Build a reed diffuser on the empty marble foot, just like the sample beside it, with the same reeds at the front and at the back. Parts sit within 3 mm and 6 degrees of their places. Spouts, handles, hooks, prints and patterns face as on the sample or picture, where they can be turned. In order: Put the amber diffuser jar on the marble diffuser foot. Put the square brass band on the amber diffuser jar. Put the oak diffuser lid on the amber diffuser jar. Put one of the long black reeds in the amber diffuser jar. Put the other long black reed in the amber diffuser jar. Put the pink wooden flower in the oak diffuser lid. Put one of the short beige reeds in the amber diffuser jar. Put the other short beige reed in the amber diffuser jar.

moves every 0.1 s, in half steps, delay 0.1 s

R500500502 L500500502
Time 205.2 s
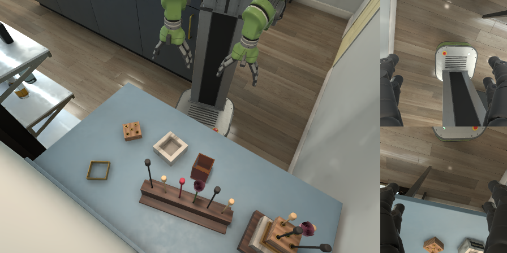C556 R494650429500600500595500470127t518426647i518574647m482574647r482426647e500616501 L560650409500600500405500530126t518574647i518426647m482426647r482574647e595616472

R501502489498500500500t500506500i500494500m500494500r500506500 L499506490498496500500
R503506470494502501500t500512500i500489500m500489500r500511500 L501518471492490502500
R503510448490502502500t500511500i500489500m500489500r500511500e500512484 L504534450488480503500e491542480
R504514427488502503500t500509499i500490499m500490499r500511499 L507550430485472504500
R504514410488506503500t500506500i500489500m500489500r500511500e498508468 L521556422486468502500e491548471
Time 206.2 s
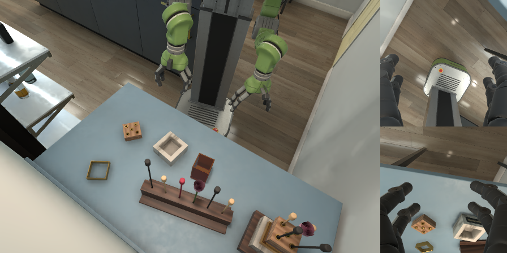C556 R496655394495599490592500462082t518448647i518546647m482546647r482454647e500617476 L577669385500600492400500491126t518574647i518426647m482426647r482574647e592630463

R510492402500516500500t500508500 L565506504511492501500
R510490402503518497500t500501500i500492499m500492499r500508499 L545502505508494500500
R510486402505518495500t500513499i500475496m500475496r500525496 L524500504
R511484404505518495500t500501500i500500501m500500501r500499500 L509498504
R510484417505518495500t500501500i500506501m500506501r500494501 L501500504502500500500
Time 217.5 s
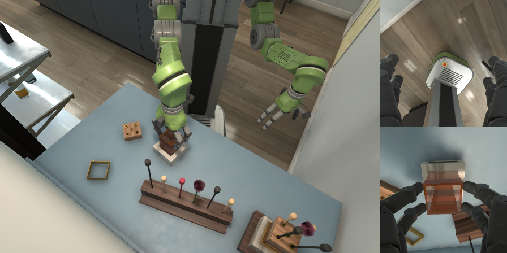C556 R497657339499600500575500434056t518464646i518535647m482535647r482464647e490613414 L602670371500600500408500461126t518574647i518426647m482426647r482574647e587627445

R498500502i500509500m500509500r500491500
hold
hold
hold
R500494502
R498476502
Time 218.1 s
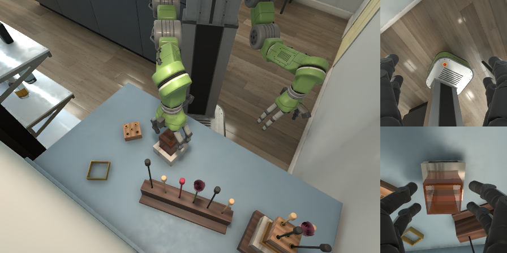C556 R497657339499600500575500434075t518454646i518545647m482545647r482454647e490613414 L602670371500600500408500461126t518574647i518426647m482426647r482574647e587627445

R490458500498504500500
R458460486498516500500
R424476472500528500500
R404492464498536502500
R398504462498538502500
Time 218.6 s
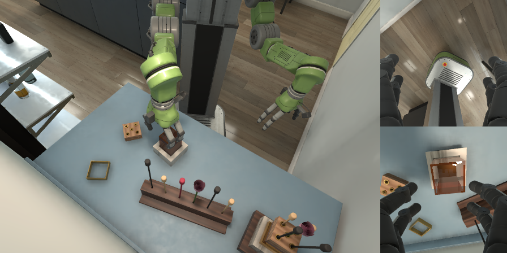C556 R486649335499600499565500424076t518454646i518545647m482545647r482454647e485608409 L602670372499600500408500461126t518574647i518426647m482426647r482574647e587627445

R398512464498538502500
R400516464496538504500
R402526466496538506500e460496468
R406534468496538506500
R410544472496538506500
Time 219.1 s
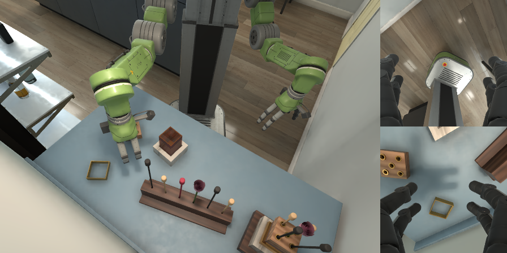C556 R458654325495600499534500406076t518454646i518545647m482545647r482454647e474607399 L602670371500600500408500461126t518574647i518426647m482426647r482574647e587628445

R414552474496536506500
R426552478498532506500
R440546482498526506500
R458534488496520504500
R476522494496512502500
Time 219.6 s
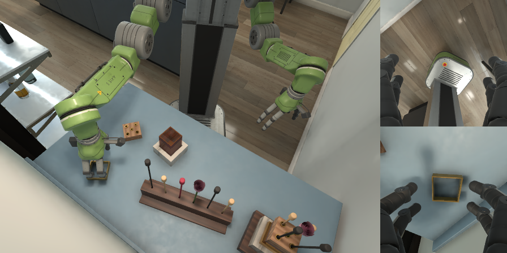C556 R439666319491600500507501400076t518454646i518545647m482545647r482454647e466605393 L602670371500600500408500461126t518574647i518426647m482426647r482574647e587628445

R490510500498506502500
R498502502
hold
hold
hold
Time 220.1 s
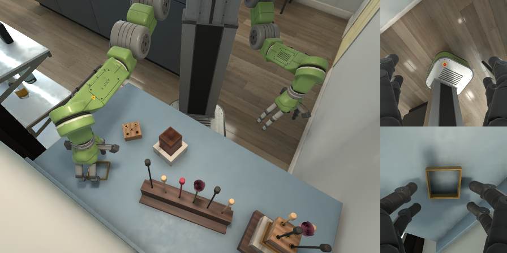C556 R435670317490600500500500400076t518454646i518545647m482545647r482454647e464604392 L602670372500600500408500461126t518574647i518426647m482426647r482574647e587628445

hold
R502498502
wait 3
R502512504
R502528504
R502536504500500502500
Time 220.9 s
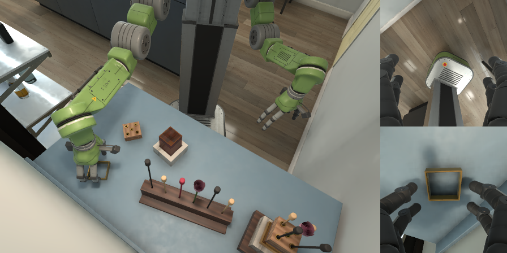C556 R436672318490600500501500400076t518454646i518545647m482545647r482454647e464604392 L602670372500600500408500461126t518574647i518426647m482426647r482574647e587628445

R502536504
R502530504
R502520502
R502508502
hold
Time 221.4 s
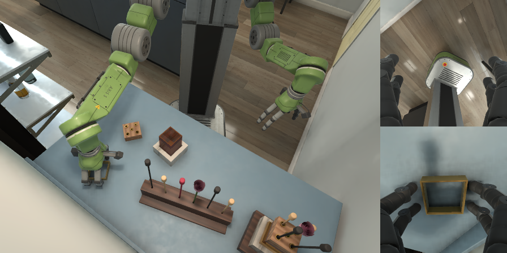C556 R436680317489599500501500400076t518454646i518545647m482545647r482454647e465605391 L602670371500600500408500461126t518574647i518426647m482426647r482574647e587628445

R500500504
R500498504500502500500
hold
R502498504500500500500
hold
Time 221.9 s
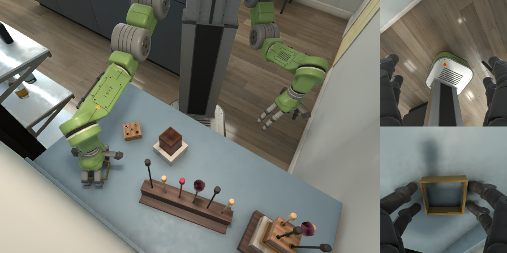C556 R436680318489599500500500400076t518454646i518545647m482545647r482454647e465606391 L602670371500600500408500461126t518574647i518426647m482426647r482574647e587628445

hold
Rt500503500i500497500m500497500r500503500
R500498502t500509500i500492500m500492500r500508500
Rt500512500i500488500m500488500r500512500
Rt500503500i500497500m500498500r500502500
Rt500507499i500489499m500489499r500511499
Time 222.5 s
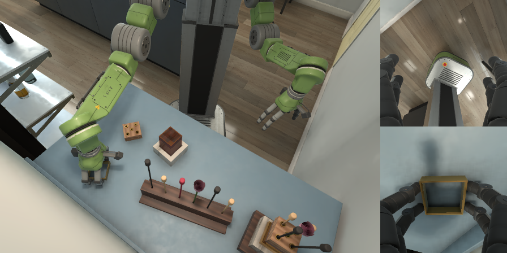C556 R436680317489599500500500400061t518462647i518539647m482539647r482462647e464605391 L602670371500600500408500461126t518574647i518426647m482426647r482574647e587628445

Rt500516497i500476495m500475495r500524495
Rt500526493i500464489m500463489r500536489
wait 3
R506480506500498500500
R514460508500494500500
R536444514500486500500
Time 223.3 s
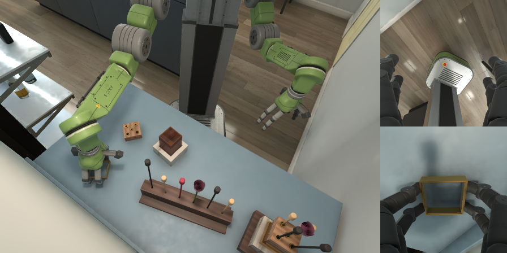C556 R436678318489599500501500400058t518464646i518537646m482537647r482463646e465606391 L602670371500600500408500461126t518574647i518426647m482426647r482574647e587628445

R558440524500476498500
R574440530502468498500
R580440530502466498500
R584442528502466498500
R584446530502464498500
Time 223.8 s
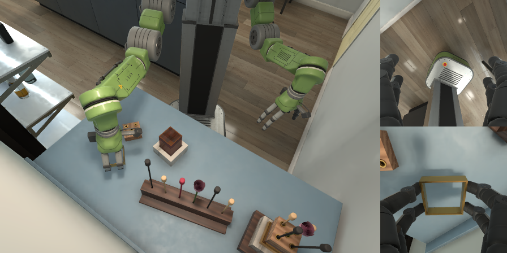C556 R454662324491600497526499403058t518464646i518537646m482537647r482463646e473612400 L602670372500600500408500461126t518574647i518426647m482426647r482574647e587628445

R584448530502464498500
R584450532502466498500
R586456534502464500500
R588464534502464500500
R588474536502466502500
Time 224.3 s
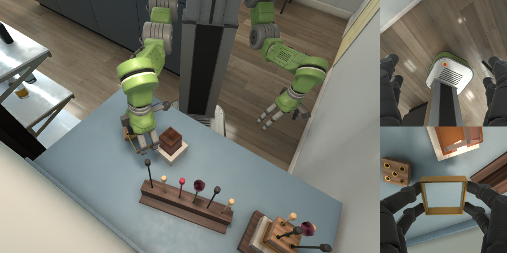C556 R476650332493600494556499417058t518464646i518537646m482537647r482464646e483612408 L602670371500600500408500461126t518574647i518426647m482426647r482574647e587628445

R586484536500468502500e534488532 Le500502498
R576498532500472502500
R558508524500478500500
R532518514500488500500
R512520506
